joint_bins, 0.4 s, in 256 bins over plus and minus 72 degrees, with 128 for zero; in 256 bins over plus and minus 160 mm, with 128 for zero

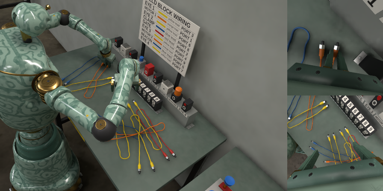R joints 104 80 -74 121 142 -107 15, 411 -317 1072, 16 30 -94, 89 -46 0, 110. L joints 99 17 -109 84 103 -88 125, 569 97 864, 22 13 -97, 48 -88 -1, 13. Torso joints 287. Base. Camera -124 -1019 1937, 49 51 -71, 79 -60 12

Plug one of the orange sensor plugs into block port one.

128 128 128 128 128 128 128 255 133 129 129 132 134 124 129 0 128 128 128 128
